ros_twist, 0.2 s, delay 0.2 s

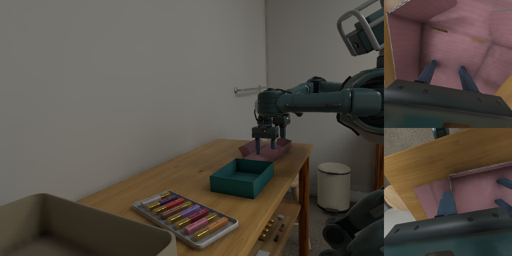R 400 -167 831, -1 0 -100, 7 100 0, 0. L 452 -27 794, 0 0 -100, 100 -7 0, 56. Base. Camera 151 1135 1113, 50 -85 -15, -86 -50 -7

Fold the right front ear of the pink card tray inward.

right_twist: {linear: {x: 0.038, y: -0.021, z: 0.010}, angular: {x: 0.00, y: 0.00, z: 0.00}}
right_gripper: {position: 0.000}
left_twist: {linear: {x: 0.000, y: 0.000, z: 0.000}, angular: {x: 0.00, y: 0.00, z: 0.00}}
left_gripper: {position: 0.056}
cmd_vel: {linear: {x: 0.000, y: 0.000}, angular: {z: 0.00}}
